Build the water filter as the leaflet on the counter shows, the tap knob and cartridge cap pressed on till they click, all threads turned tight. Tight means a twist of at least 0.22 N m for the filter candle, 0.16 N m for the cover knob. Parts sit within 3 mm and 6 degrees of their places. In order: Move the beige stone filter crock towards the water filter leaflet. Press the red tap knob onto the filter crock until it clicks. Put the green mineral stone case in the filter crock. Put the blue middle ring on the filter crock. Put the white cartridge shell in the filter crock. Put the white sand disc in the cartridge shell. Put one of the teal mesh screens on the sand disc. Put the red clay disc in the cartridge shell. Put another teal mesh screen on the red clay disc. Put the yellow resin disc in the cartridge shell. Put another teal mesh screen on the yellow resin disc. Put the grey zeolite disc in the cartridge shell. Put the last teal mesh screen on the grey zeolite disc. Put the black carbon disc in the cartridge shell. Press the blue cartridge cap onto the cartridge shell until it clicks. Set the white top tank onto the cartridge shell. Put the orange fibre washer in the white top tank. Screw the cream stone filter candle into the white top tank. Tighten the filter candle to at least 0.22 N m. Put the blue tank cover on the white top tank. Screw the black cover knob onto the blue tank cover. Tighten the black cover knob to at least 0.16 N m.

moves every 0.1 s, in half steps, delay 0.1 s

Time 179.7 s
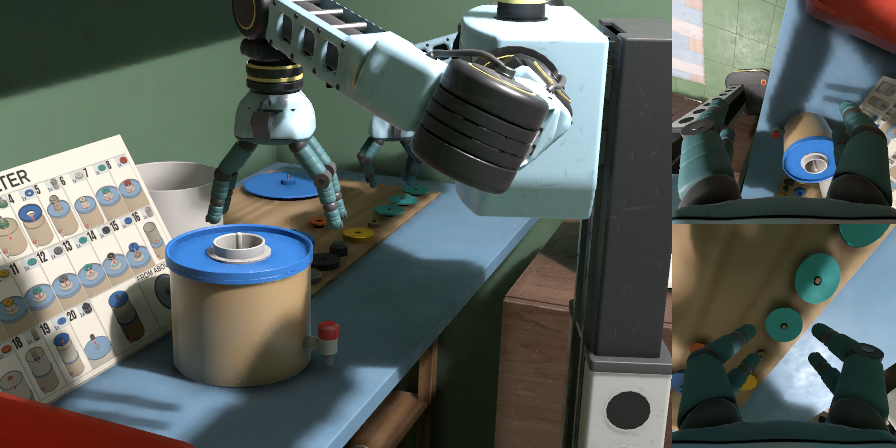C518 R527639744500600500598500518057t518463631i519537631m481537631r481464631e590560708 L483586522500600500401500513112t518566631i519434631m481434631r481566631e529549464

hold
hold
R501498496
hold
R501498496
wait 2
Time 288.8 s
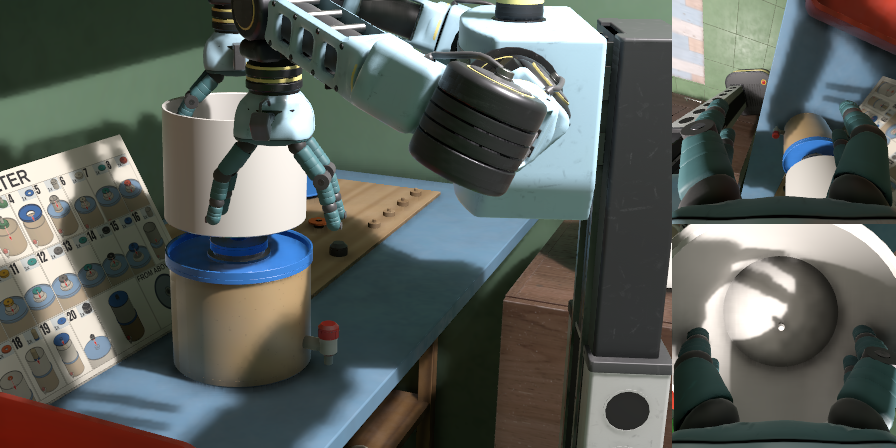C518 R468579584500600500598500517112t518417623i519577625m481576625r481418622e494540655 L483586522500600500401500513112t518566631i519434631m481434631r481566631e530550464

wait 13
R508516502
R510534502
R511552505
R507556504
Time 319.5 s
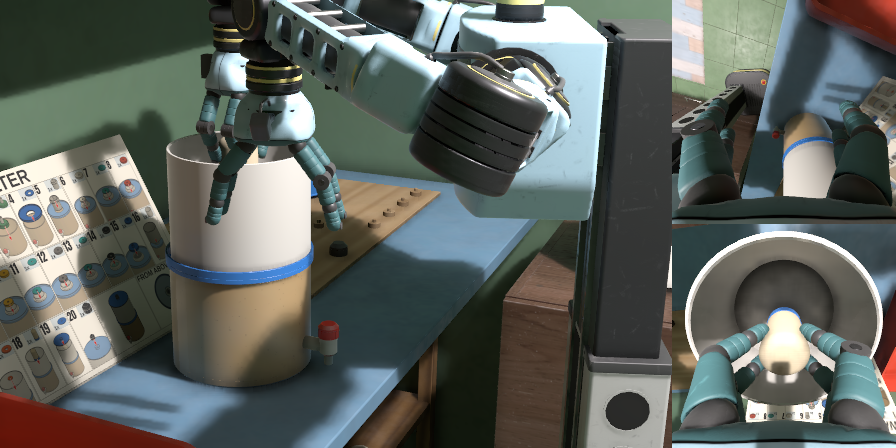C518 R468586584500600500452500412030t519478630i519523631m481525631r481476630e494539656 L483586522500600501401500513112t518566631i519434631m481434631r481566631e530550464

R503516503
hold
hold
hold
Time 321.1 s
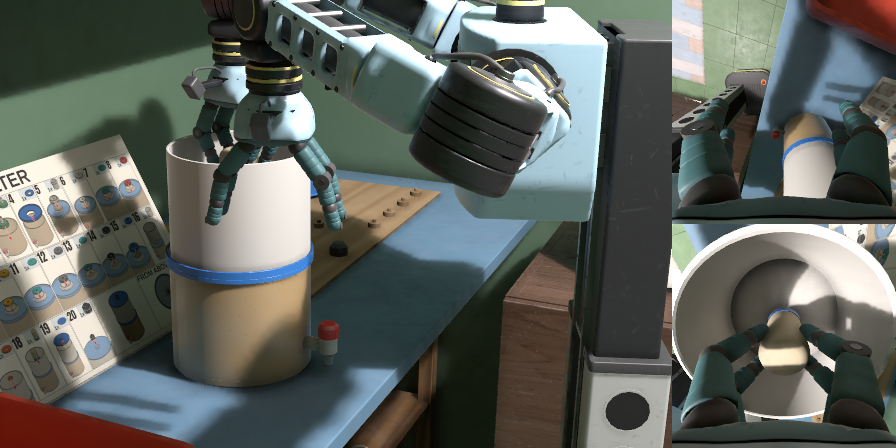C518 R468589584500600500427500568030t519478630i519523630m481525630r481476630e497532655 L483586522500600500401500513112t518566631i519434631m481434631r481566631e529550464

R505504503500650500500
R505504503500650500500
R505504503502650500500e516468483
R505504503502652500500
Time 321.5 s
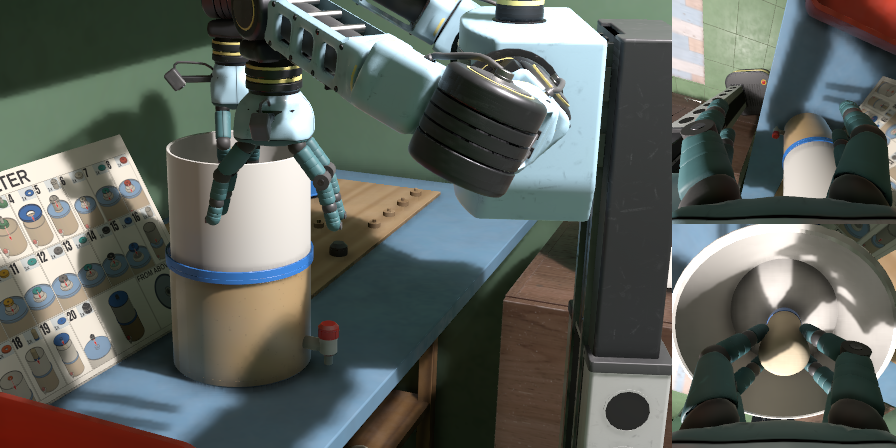C518 R468589585500600500500500600030t519477630i519523630m481525630r481476630e499527654 L483586522500600500401500513112t518566631i519434631m481434631r481566631e529550464

R505504503502652500500
R506504501500652500500
R506504501500650500500e521468478
R504504501500650500500
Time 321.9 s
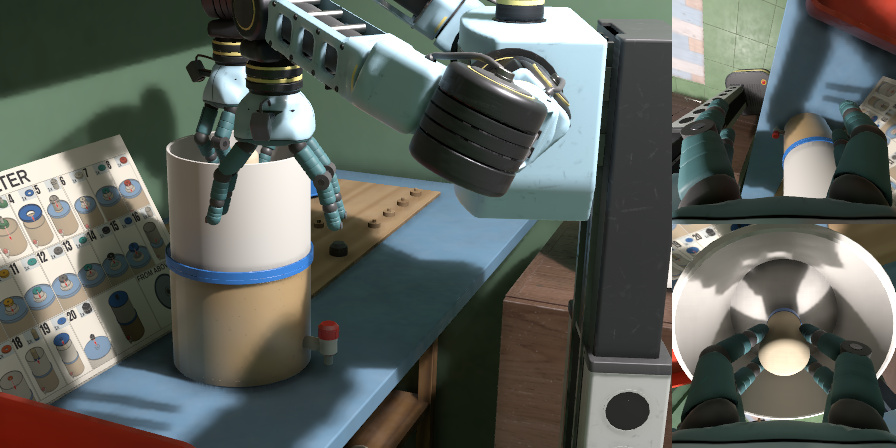C518 R468590585500600500574500567030t519477630i519523630m481525630r481476630e502522652 L483586522500600500401500513112t518566631i519434631m481434631r481566631e530550464

R504504501500650500500
R504504501500650500500
R504504501500650500500e528466467
R502504500500650500500
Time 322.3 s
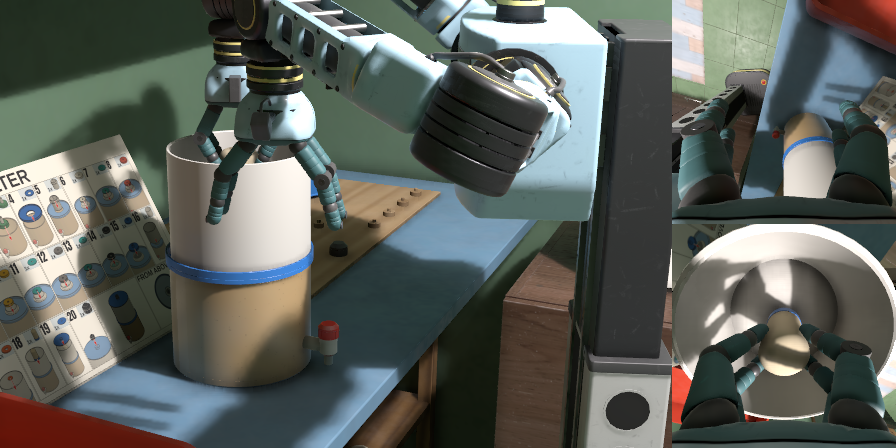C518 R468590585500600499600500491030t519477630i519523630m481525630r481476630e506517649 L483586522500600500401500513112t518566631i519434631m481434631r481566631e530550464

R502504500500652500500
R502504500500652500500
R502504502500652500500
R502504502500644500500
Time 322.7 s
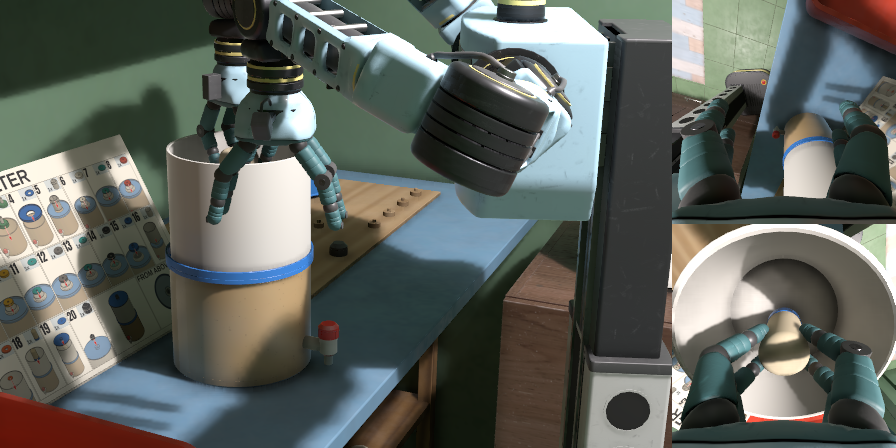C518 R468590585500600500561500421030t519477630i519523630m481525630r481476630e511511644 L484586522500600500401500513112t518566631i519434631m481434631r481566631e529550464

R502502502500604500500
R500502502500560500500
hold
hold
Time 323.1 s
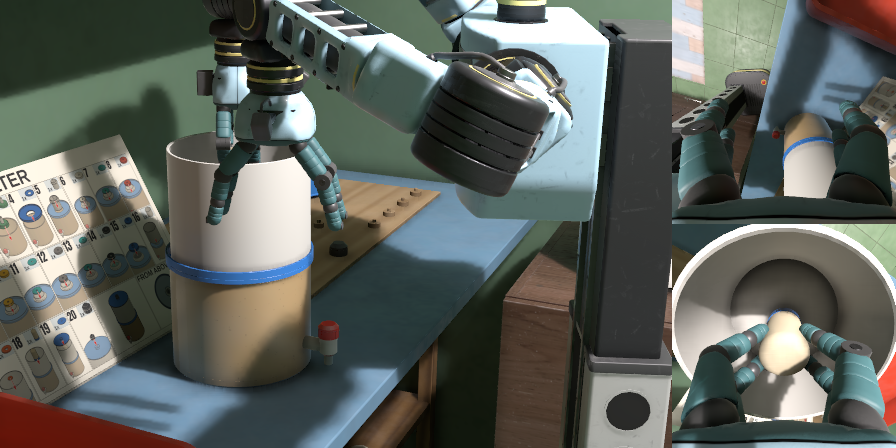C518 R469590584500600500502500400030t519477630i519523630m481525630r481476630e516508639 L484586522500600500401500513112t518566631i519434631m481434631r481566631e529550464

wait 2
R502500502
Rt500514496i501477491m501476491r501524491
Rt500505499i500492498m500492498r500508498
Rt500499500i500501500m500501500r500499500
Rt500497500i500503500m500503500r500497500
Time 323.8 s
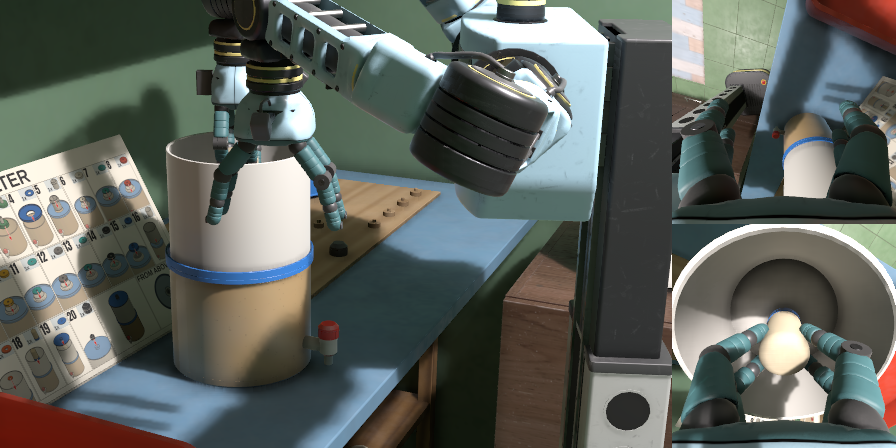C518 R468590584500600500499500400032t519476631i519525631m481526631r481475630e516508639 L483586522500600500401500513112t518566631i519434631m481434631r481566631e529550464

R502500502t500496500i500503500m500503500r500497500
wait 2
Ri500501500m500499500r500501500
R503498503500494500500m500499500r500501500
R503498503500456500500
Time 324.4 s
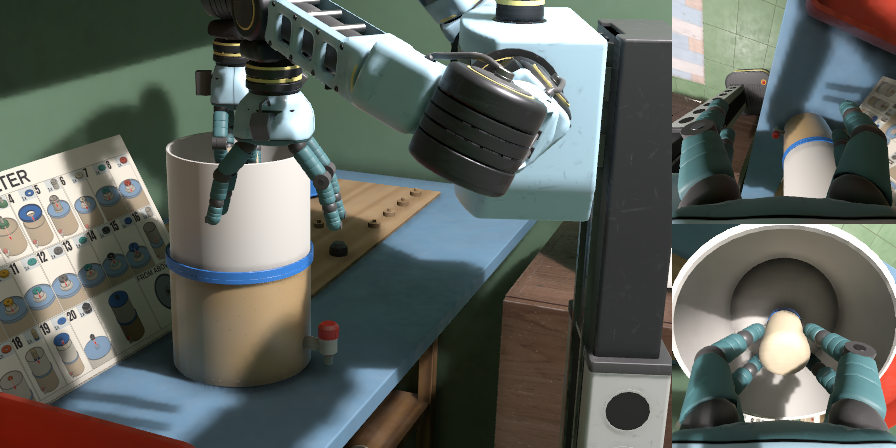C518 R468590584500600500499500400039t519473631i519528631m481529631r481472630e516508639 L483586522500600500401500513112t518566631i519434631m481434631r481566631e529550464

R503500503500414500500
R502500502500380500500
R502500502500366500500e469526530
R502498502500360500500
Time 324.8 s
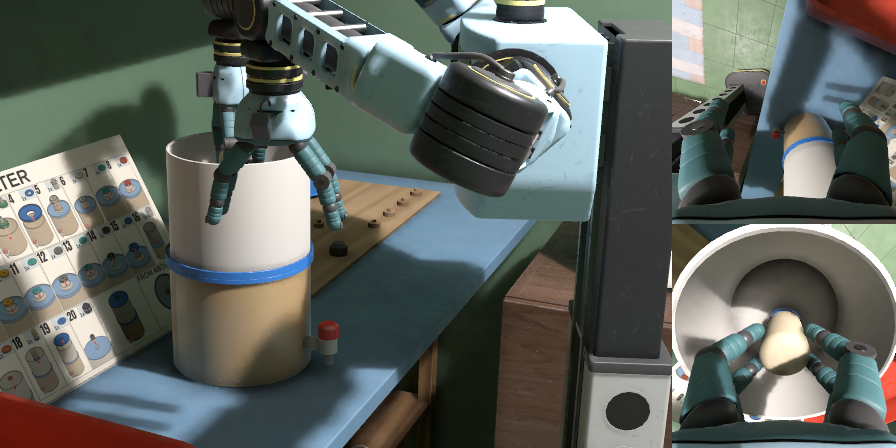C518 R468590585500600500534500406040t519473631i519528631m481528631r481472630e513510642 L483586522500600501401500513112t518566631i519434631m481434631r481566631e529550464

R503498503500360500500
R503498503500358500500
R503500503500358500500
R502500502500358500500
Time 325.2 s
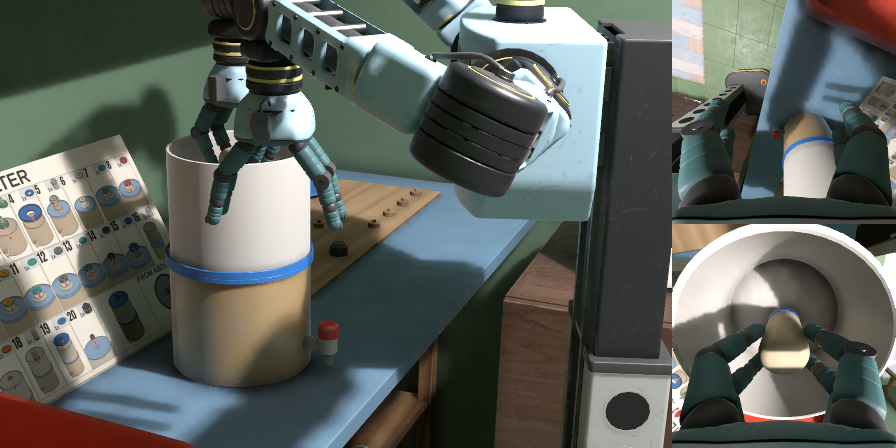C518 R468590585500600500590500457040t519473631i519528631m481528631r481472630e508514647 L483586522500600501401500513112t518566631i519434631m481434631r481566631e530550464

R503500503500358500500e475532519
R504498501500360500500
R504498501500358500500
R504498501500358500500
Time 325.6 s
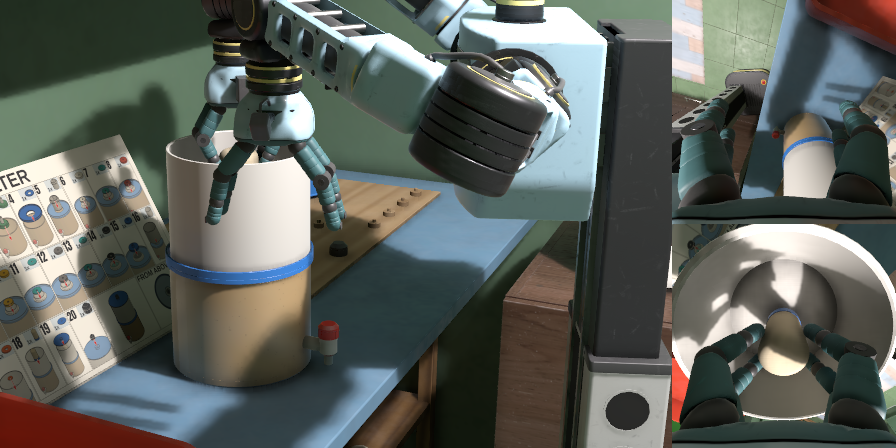C518 R468590585500600500594500534040t519473631i519528631m481528631r481472630e504519651 L483586522500600500401500513112t518566631i519434631m481434631r481566631e530550464

R502498502500358500500
R502498502500358500500e481530512
R503500503500358500500
R503500503500358498500
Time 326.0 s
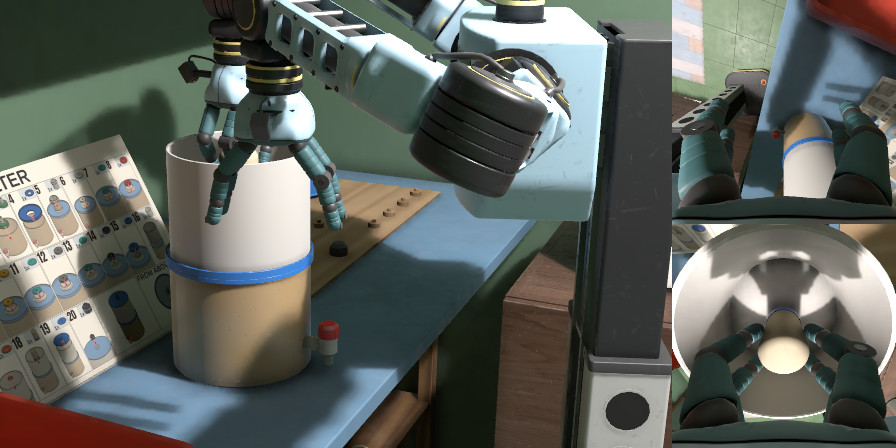C518 R468589585500600500542500591040t519472631i519528631m481528631r481472630e501525653 L483586522500600500401500513112t518566631i519434631m481434631r481566631e530550464

R503500503500360498500t500499500m500501500r500499500
R502500502500360498500
R502498502498358500500e489526506
R503498503498358500500
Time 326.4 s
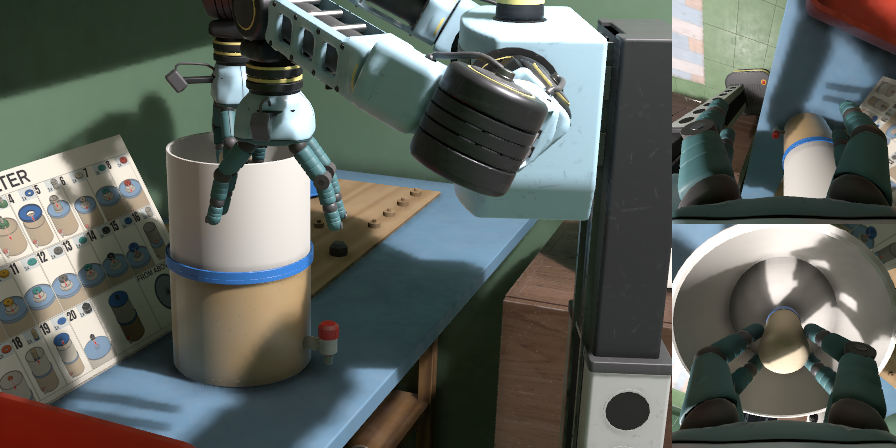C518 R468589585500600501466499594040t519472631i519528631m481528631r481472630e498530655 L483586522500600501401500513112t518566631i519434631m481434631r481566631e530550464

R504498501498358500500
R504498501500358500500i500501500
R504500501500366500500
R502500502500402500500
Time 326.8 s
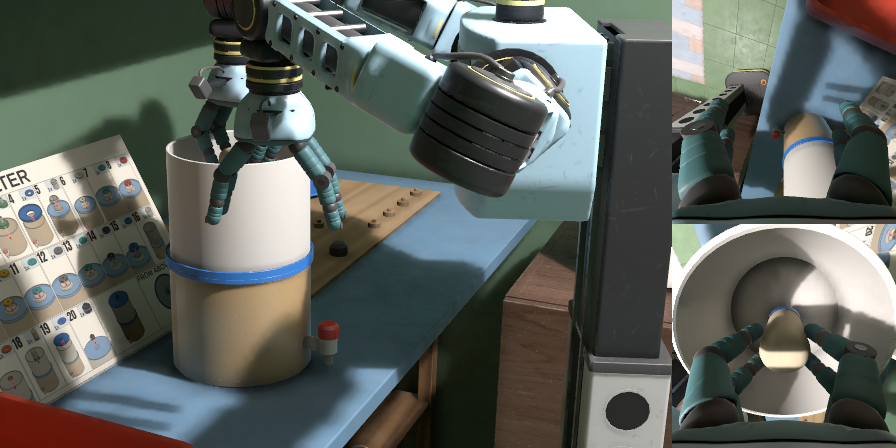C518 R468589585500600500409500542041t519471631i519529631m481529631r481472630e496534656 L483586522500600500401500513112t518566631i519434631m481434631r481566631e530550464

R502500502500444500500
Rt499500500
Rt499504501i500496501m500496501r500504501
hold
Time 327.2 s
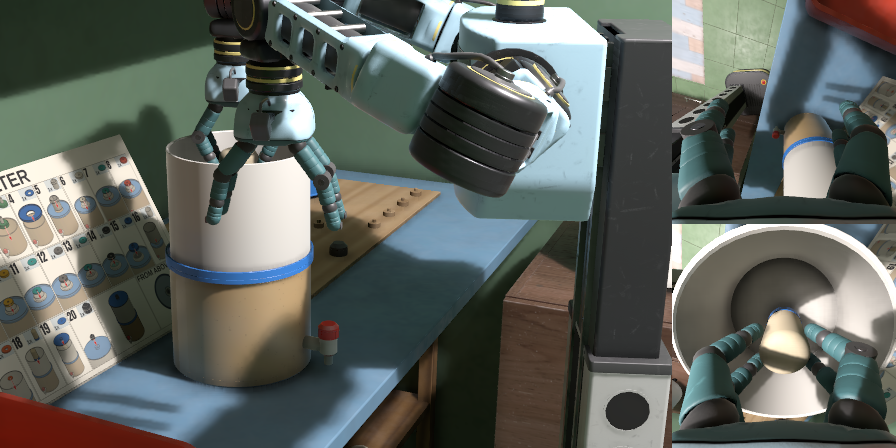C518 R468589585500600500400500500042t519471631i519529631m481529631r481472630e495536656 L483586522500600500401500513112t518566631i519434631m481434631r481566631e530550464

Rt500504500i500495500m500496500
Rt500501500i500500499m500501500r500501500
Rt500508498i500487497m500487497r500512497
Rt500516494i500475491m500475491r500524491
Rt500522492i500466486m500466486r500532486
R503500503t500521492i500468486
R503502503500508500500
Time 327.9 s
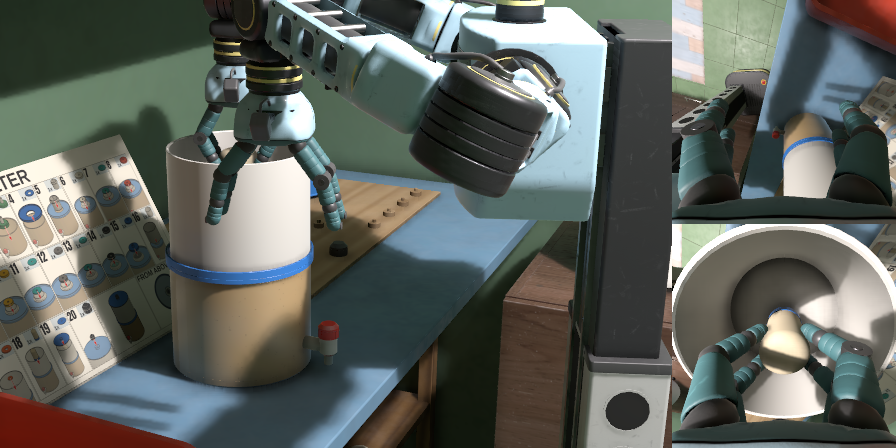C518 R468589585500600500400500500032t519477630i519525631m481525631r481476631e495536656 L483586522500600500401500513112t518566631i519434631m481434631r481566631e530550464

R503502503500544500500e504490499
R503502503500586500500
R503502503500620500500
R503502503500636500500
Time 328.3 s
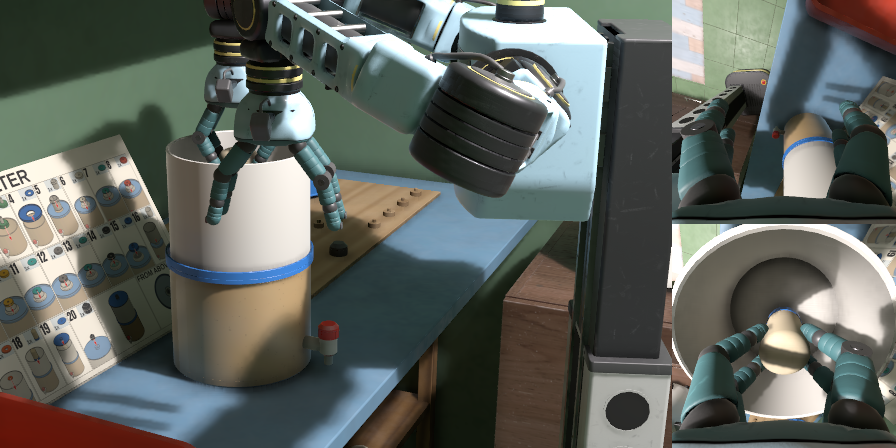C518 R468590585500600501402500518031t519477630i519524631m481524631r481477630e496535656 L483586522500600500401500513112t518566631i519434631m481434631r481566631e530550464

R503502503500642500500e511474494
R503502503500644502500
R503502503500646502500
R503502503500646502500
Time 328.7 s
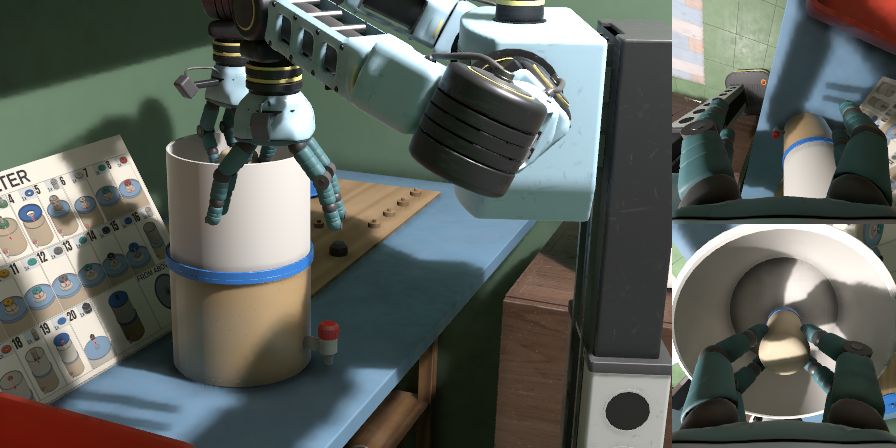C518 R468590584500600501441500581031t519477630i519524631m481524631r481477630e498531655 L483586522500600500401500513112t518566631i519434631m481434631r481566631e529550464

R503502503500644500500e515472489
R503502503500644500500
R503502503500644500500
R503502503500644502500
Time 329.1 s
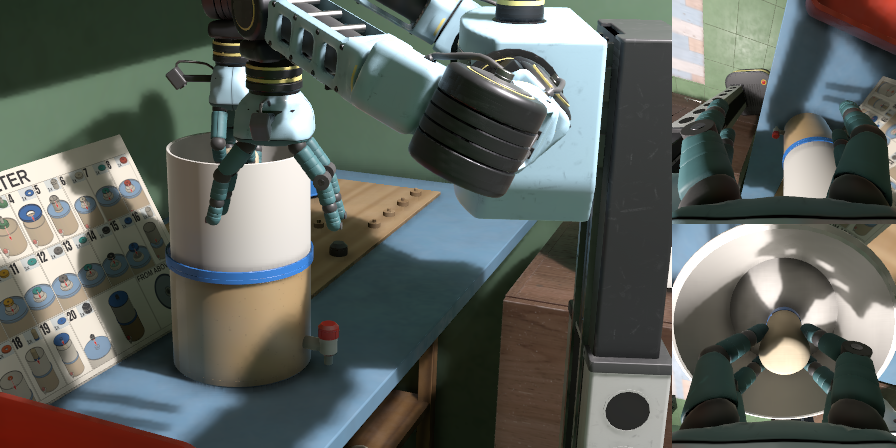C518 R468590584501600500517500599031t519477630i519524631m481524631r481477630e500527654 L483586522500600500401500513112t518566631i519434631m481434631r481566631e529550464

R503502503500644502500e518468484
R503502503500644502500
R503502503500644500500
R503502503500644500500
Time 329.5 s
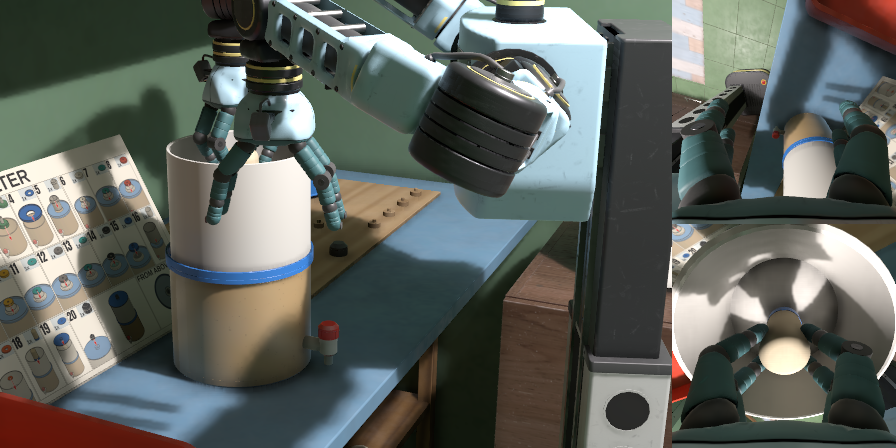C518 R468590584500600500582500557031t519477630i519524631m481524631r481477630e503521652 L483586522500600500401500513112t518566631i519434631m481434631r481566631e529550464

R503502503500644500500e524466475
R503502503502644500500
R503502503502644500500
R503502503502644500500
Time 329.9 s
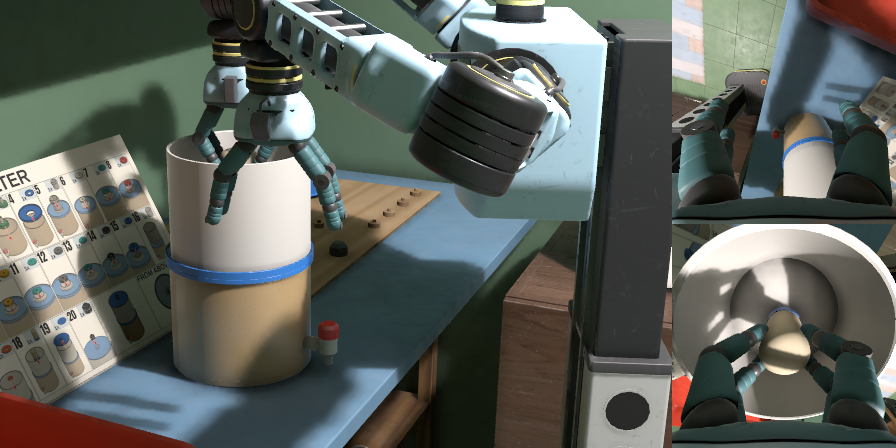C518 R468590585500600499598499481031t519477630i519524631m481524631r481477630e507516649 L483586522500600500401500513112t518566631i519434631m481434631r481566631e530550464

R503502503500644502500
R503502503500644502500
R503502503500644500500
R503502503500644500500e535474454
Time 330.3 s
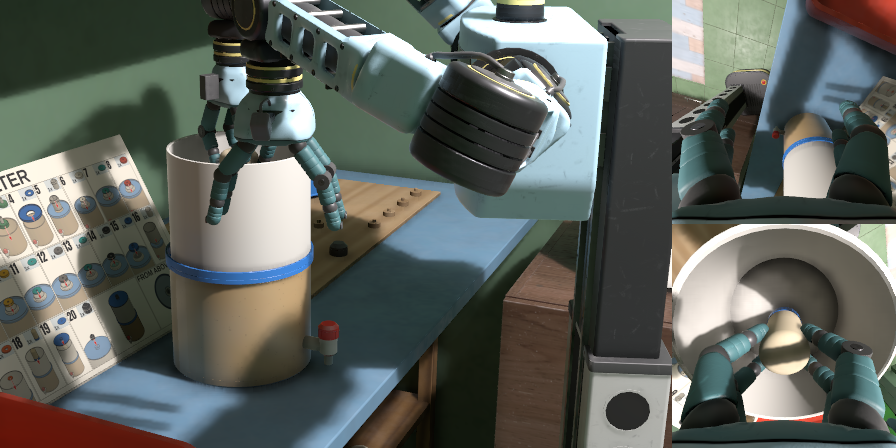C518 R468590585500600499555500416031t519477630i519524631m481524631r481477630e511511644 L483586522500600500401500513112t518566631i519434631m481434631r481566631e529550464

R503502503500644500500
R502502502500636500500
R502502502500598500500
R502502502500556500500
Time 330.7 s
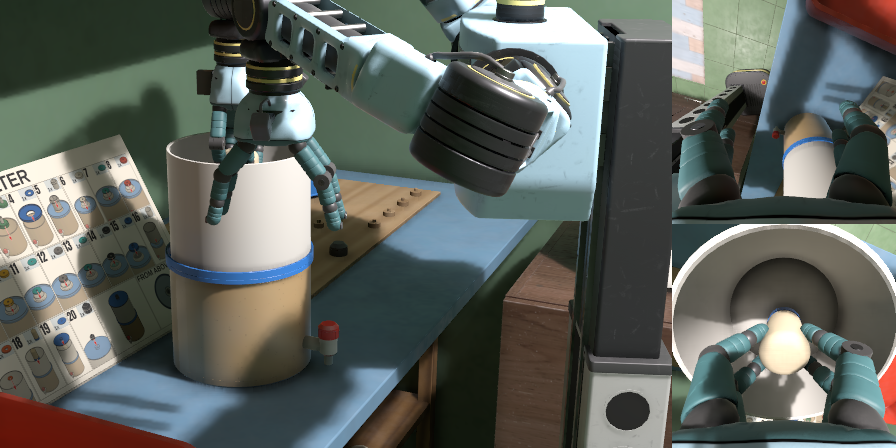C518 R468590585500600499479499402031t519477630i519524631m481524631r481477630e517507638 L483586522500600500401500513112t518566631i519434631m481434631r481566631e529550464

hold
hold
hold
hold
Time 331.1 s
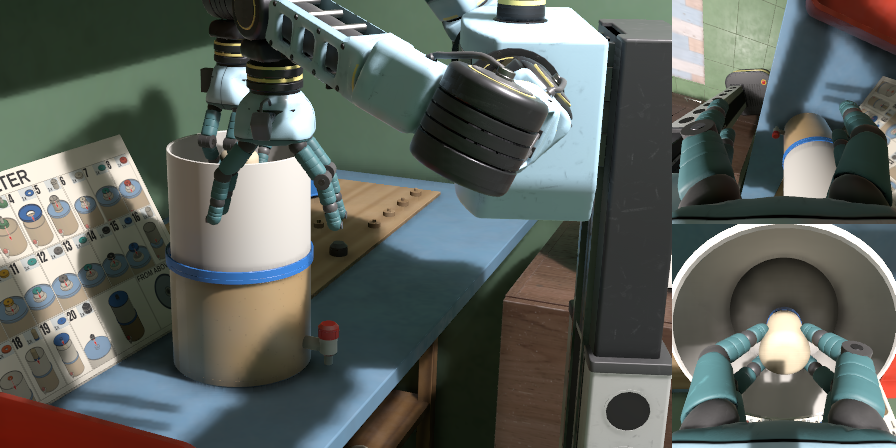C518 R468590585500600499456499410031t519477630i519524631m481524631r481477630e519506635 L483586522500600500401500513112t518566631i519434631m481434631r481566631e529550464

R502500502
Rt499514495i501476491m501476491r501524491
Rt500505499i500492498m500491498r500508498
Rt500499500i500501500m500501500r500499500
Rt500497500i500503500m500503500r500497500
Rt500497500i500503500m500504500r500497500
hold
Ri500502500
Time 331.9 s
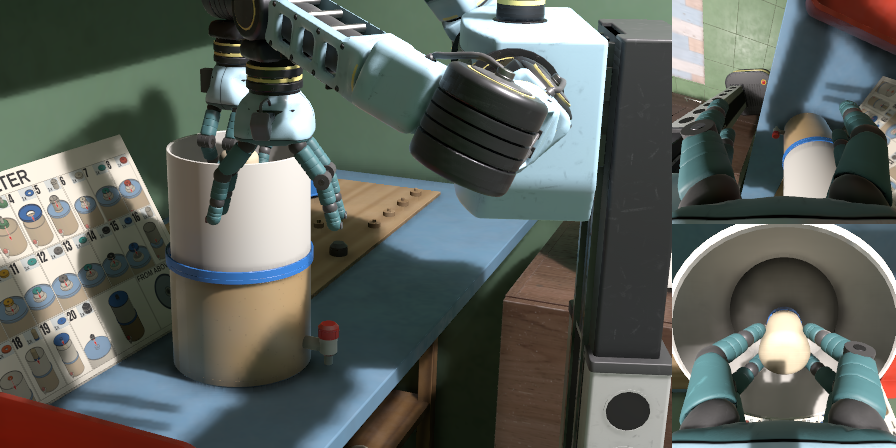C518 R468590585500600500456500410039t519473630i519528631m481528631r481473631e519506635 L483586522500600500401500513112t518566631i519434631m481434631r481566631e529550464

Rt500499500i500501500r500499500
R504498501500492500500
R504498501500456500500
R503498503500414500500r500499500
R503498503500382500500t500499500
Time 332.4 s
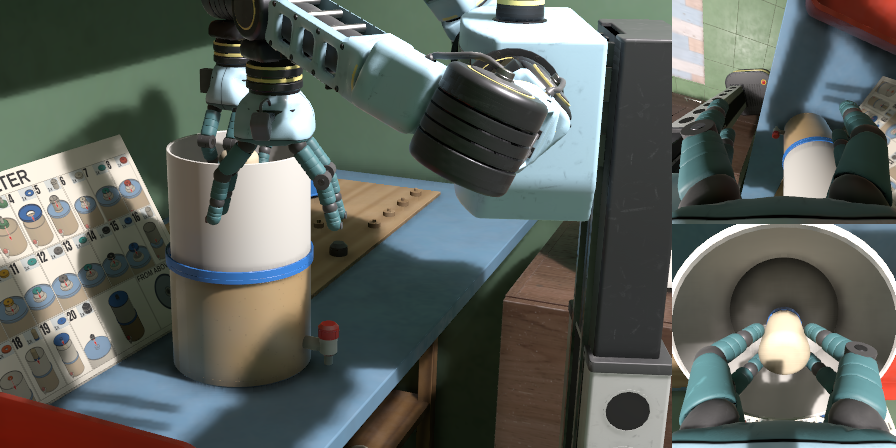C518 R468590585500600500462500408041t519472630i519529631m481529631r481472631e518506636 L483586522500600500401500513112t518566631i519434631m481434631r481566631e529550464

R502500502500366500500r500499500
R502500502500362500500
R502500502500360500500t499499500
R502498502500360500500r500499500
